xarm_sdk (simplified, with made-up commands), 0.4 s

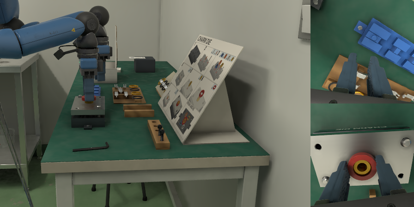R 419 -42 80, 0 0 -100, -14 99 0, 44. L 448 178 97, 0 1 -100, -36 93 1, 21. Base. Camera 489 -1188 361, 12 96 -26, 99 -12 2
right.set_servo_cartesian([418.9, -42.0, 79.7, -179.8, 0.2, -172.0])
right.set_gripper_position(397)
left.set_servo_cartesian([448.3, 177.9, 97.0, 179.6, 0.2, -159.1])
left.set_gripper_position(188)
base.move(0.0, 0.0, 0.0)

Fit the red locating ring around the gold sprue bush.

right.set_servo_cartesian([419.1, -42.0, 68.7, -179.8, 0.2, -179.4])
right.set_gripper_position(311)
left.set_servo_cartesian([447.8, 177.9, 97.2, 179.6, 0.3, -159.1])
base.move(-0.1, 0.0, 0.0)
